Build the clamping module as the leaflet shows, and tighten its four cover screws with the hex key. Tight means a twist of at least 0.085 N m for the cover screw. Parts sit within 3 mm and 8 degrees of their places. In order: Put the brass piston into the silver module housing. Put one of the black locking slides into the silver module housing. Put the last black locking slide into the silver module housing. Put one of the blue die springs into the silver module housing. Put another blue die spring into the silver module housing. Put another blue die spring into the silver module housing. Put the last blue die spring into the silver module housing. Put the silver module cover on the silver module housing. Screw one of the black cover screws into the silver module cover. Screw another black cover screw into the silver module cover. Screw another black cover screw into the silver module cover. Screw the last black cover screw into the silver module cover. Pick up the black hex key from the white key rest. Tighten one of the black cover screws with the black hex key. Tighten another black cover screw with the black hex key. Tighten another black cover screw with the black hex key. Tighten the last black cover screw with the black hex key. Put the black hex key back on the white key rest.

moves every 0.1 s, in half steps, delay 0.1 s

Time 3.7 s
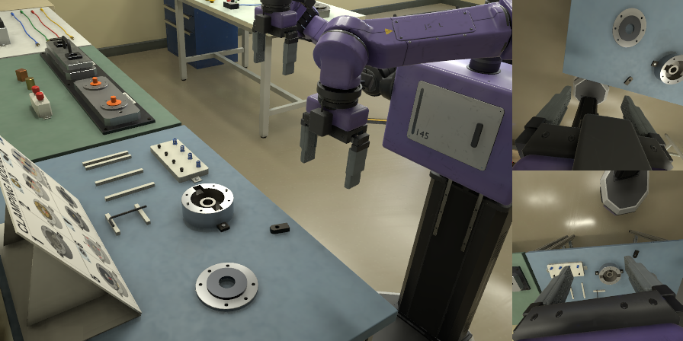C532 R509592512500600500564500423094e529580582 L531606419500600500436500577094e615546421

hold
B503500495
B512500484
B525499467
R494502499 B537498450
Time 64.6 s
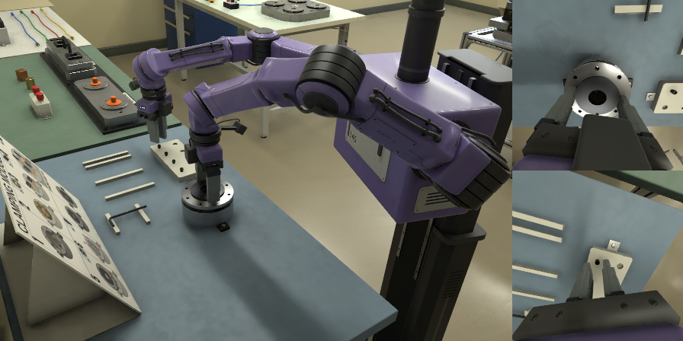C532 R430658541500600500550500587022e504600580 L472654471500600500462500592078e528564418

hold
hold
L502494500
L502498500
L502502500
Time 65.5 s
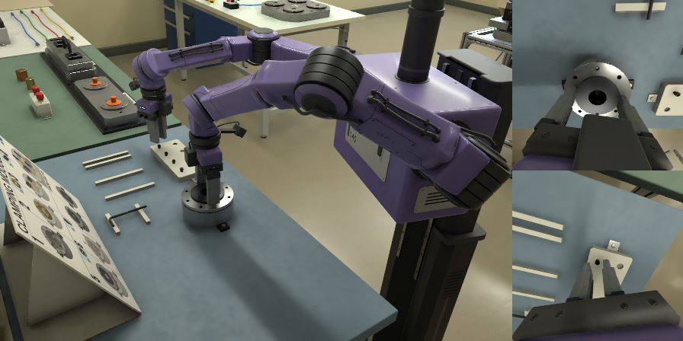C532 R430658541500600500550500587022e504600580 L472656471501600500462500592078e527565419

hold
hold
R500498500500488500500 L502502500500500500514
R500500500500474500500 L502500500500500500510
R500508500500460500500 L502490498
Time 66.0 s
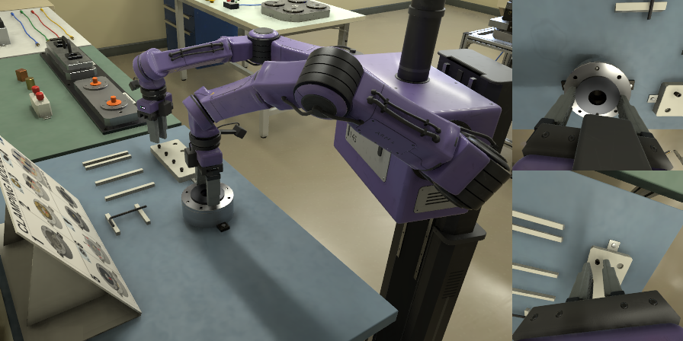C532 R430658541500600500549500587022e504600580 L472656471500600500462500592089e527566419

R500518500500456500500 L500476498
R500526500500466500500 L500464498
R500528500 L500462500
R500520500 L500472500
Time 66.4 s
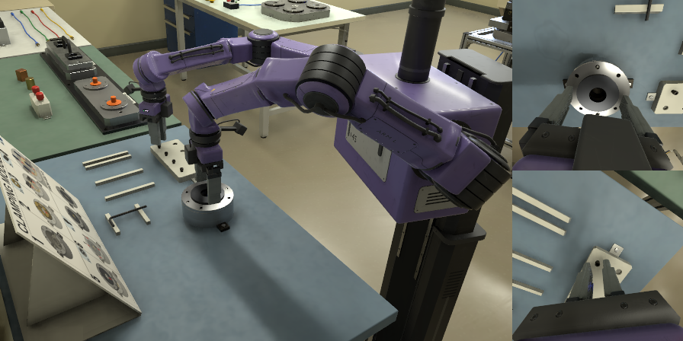C532 R430660541500600500531500595022e504601580 L472654471500600500462500592088e528564419

L500484500
hold
hold
hold
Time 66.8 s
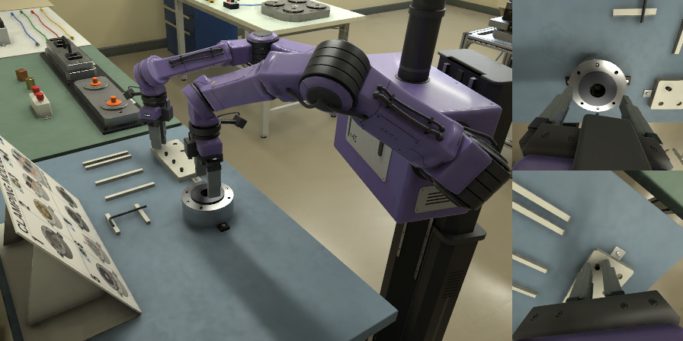C532 R429663541500600500526500597022e504602580 L472650471500600500462500592088e529563419

R500500500500500500478
hold
hold
hold
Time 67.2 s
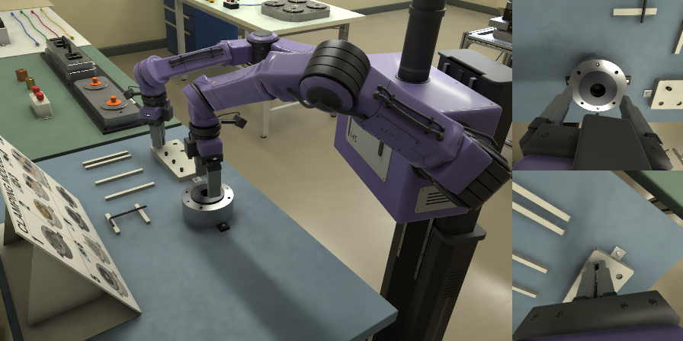C532 R429663541500600500526500597008e504602580 L472650471500600500462500592088e529563419

R500490500500494500500 L502500492
R500472500500482500500 L507498477
R506444491500460500500 L516494446e513480454
R517416477500432500500 L527488410e523466425
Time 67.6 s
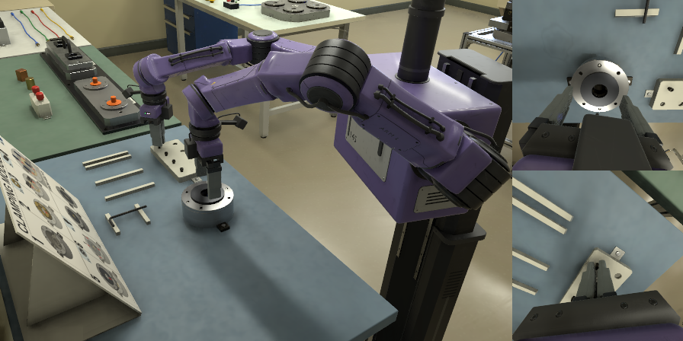C532 R429661541500600500521500598008e504602580 L472650469500600500462500592088e529562418

R540416450500410500500 L535486381e536460404
R564440416500398500500 L542484362e547458394
R587472391500396500500 L545486358e553464393
R595490378500396498500 L543484356e559470393
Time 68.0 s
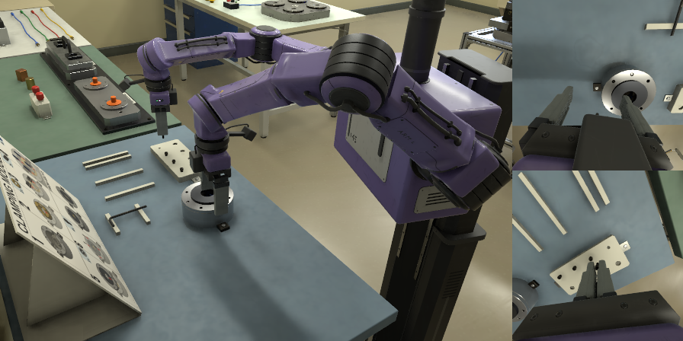C532 R436649532499600500472500596008e505599581 L478648450500600500462499592088e534556404

R598496375500396498500 L543486356e565476396
R599496373500396498500 L543486356e570484399
R601496373500396498500 L545486356e573490404
R601496373498398498500e467508458 L545486358e576498409
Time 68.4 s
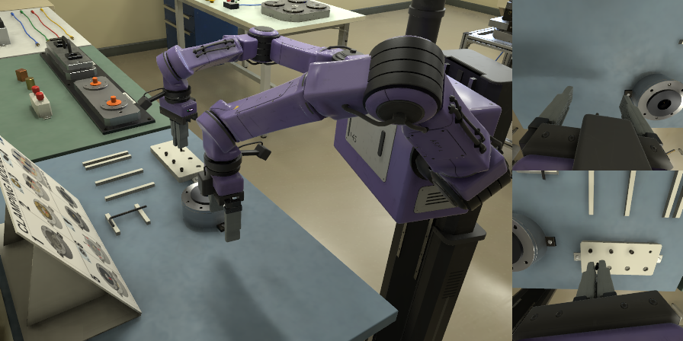C532 R452648512499600500423499563008e503599579 L485645427500600501462499592088e545552386

R598496375498398498500e463510448 L539488375e571502422
R598498377498400498500e458510439 L530490404e556506443
R581504395498414500500e462510442 L518494438e537504465
R560514426498438500500e473514455 Le516502485
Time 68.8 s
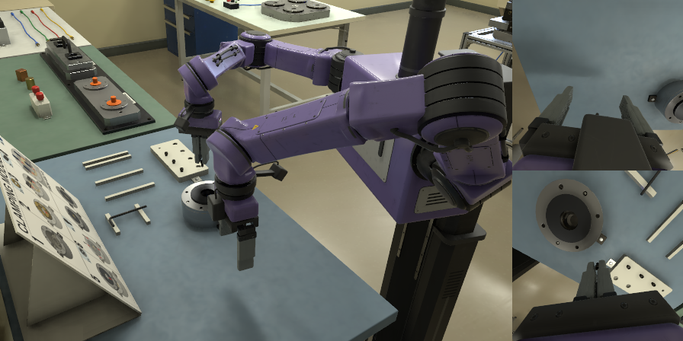C532 R466647494500600500401500517008e497600572 L491644409500600501462499592088e557552372

R534520459498466500500
hold
R505508495500496500500
hold
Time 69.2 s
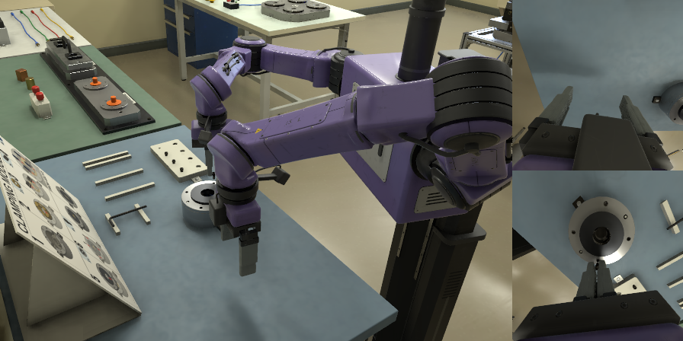C532 R474650484500600500401500489008e494602566 L492643405500600500462500592088e559552370

L500500498
hold
hold
hold
R498500502
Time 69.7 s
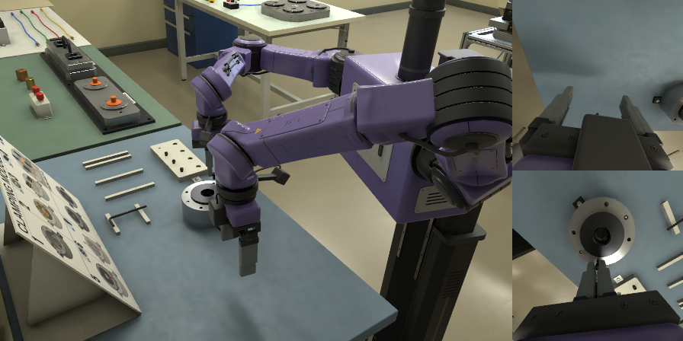C532 R474650484500600500401500489008e494602565 L492643405500600500462500592088e559552370

R498500502
L498500500
hold
hold
hold
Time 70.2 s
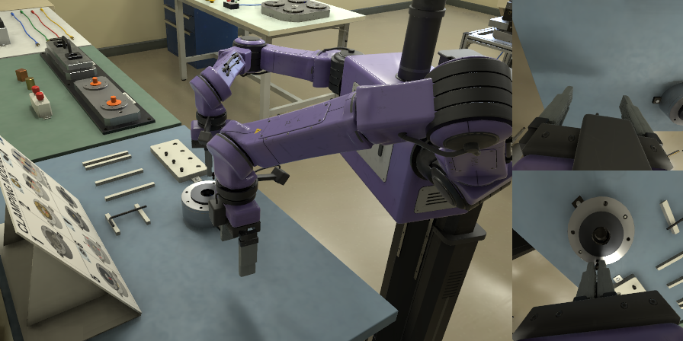C532 R474650484500600500401500489008e494602565 L492643405500600500462500592088e559552370

R500500500
R500504500
R500508502
R500512502
R500512500
